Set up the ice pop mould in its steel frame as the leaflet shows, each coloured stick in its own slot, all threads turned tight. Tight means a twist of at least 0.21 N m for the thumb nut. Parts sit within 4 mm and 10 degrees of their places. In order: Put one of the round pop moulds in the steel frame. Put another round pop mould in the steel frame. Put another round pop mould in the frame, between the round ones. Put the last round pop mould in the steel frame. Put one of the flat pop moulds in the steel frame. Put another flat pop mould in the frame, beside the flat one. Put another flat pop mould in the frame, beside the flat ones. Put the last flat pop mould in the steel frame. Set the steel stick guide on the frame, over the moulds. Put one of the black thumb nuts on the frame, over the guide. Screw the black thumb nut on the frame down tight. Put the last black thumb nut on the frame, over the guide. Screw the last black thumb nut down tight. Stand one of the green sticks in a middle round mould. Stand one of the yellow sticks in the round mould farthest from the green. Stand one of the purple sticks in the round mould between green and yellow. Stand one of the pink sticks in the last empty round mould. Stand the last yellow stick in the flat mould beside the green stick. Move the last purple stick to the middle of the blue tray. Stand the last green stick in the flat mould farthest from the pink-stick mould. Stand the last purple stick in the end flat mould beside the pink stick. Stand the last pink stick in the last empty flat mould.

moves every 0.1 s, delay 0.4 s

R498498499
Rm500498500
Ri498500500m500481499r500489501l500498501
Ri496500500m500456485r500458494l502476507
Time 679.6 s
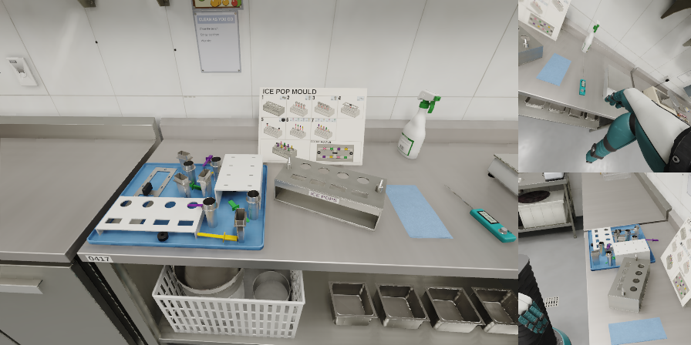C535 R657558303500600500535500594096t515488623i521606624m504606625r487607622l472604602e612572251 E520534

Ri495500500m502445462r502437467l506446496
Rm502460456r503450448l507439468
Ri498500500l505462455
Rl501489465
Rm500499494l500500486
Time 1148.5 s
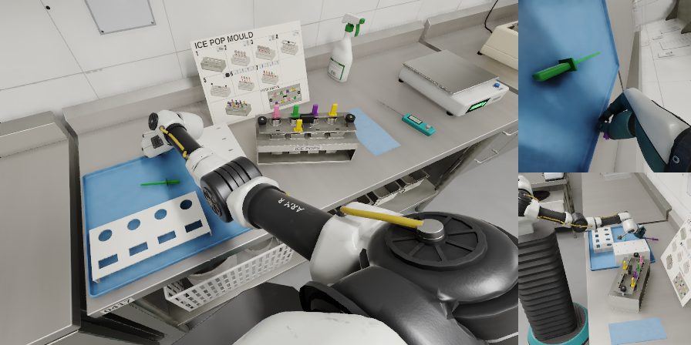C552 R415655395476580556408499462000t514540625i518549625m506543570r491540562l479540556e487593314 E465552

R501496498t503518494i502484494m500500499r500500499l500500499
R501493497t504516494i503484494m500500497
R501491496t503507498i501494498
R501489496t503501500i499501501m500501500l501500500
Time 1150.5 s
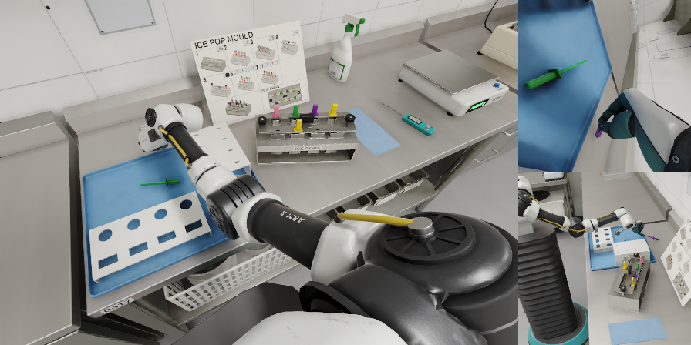C552 R416646393476580556408500462000t512540625i517551625m506544567r490541560l478540554e488600310 E465552

Rt502504499
Rt502506498i501497499m500500499r500500499l501500500
Rt502503499i500501500m500500499r500500499
Rm499500500
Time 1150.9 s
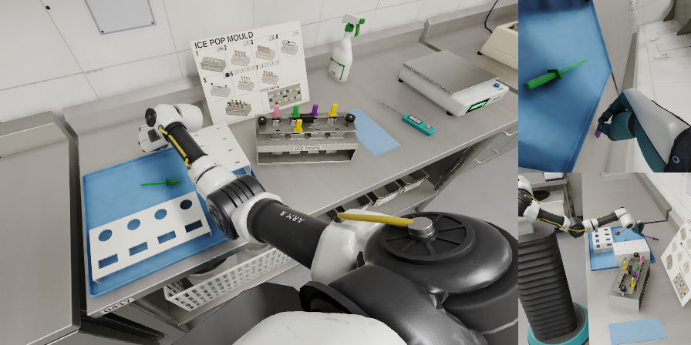C552 R416646393476580556408499462000t513539624i517550625m506544572r490541564l478539558e488600310 E465552

Rt502504499i500501500m500500501r500500501
hold
hold
Rt501504499
hold
hold
hold
Ri500502500
hold
Rt501503499
hold
hold
Rt501504499
hold
Rm500500499r500500499
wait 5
Rt501503499
hold
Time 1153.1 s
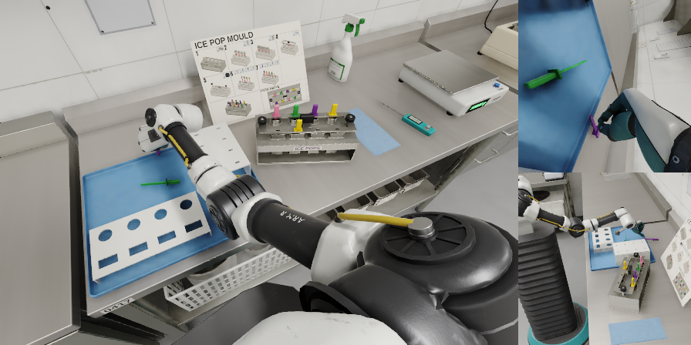C552 R416646393476580556408499462000t513539624i518549625m506544571r490541563l479539557e488600310 E465552

hold
Ri500502500
hold
Rt501504499
hold
hold
hold
hold
hold
Rt501503499
hold
hold
Rl500500499
Rt501504499i500502500m500500499
Rr500500499
hold
hold
hold
hold
Rt501503499
hold
hold
hold
hold
hold
hold
Rm500500499
hold
Rr500500499
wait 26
Rt501503498
hold
Rt501504499i500501500l500501499
Rt501504499i501502500m500500499
R498501498t501501500i500505501m500500501
R496505497500501500500t501494500i499512502m500500503r500500502l500500502
R494508496500502500500t501487500i498519502m500500504l500499503
R494509495500502499500i498520501m500500503
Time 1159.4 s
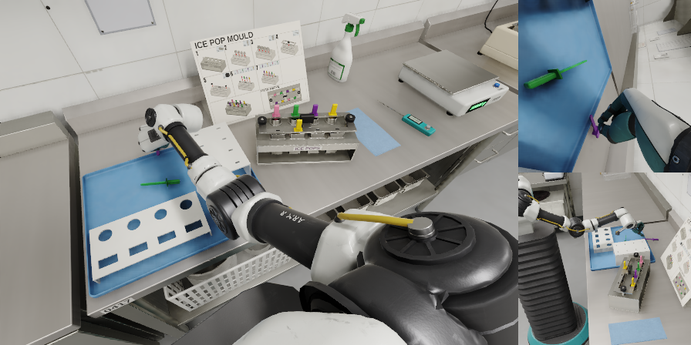C552 R416646393476580556408499462000t513538624i518548625m506544570r490541562l479540556e488600310 E465552

R495507498t500493500i498510499r500500502
R497506501t501498500l500500501
R499505503t501501500i499499499
R499504503500501500500
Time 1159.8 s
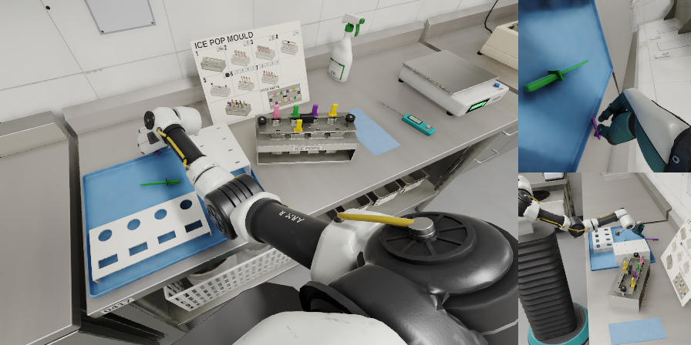C552 R415649393478580556407499463007t514530624i517561627m506543573r491540564l479539558e487599309 E465552

R498503502
R498503502t500501501i499500500
R499503502
R499502502
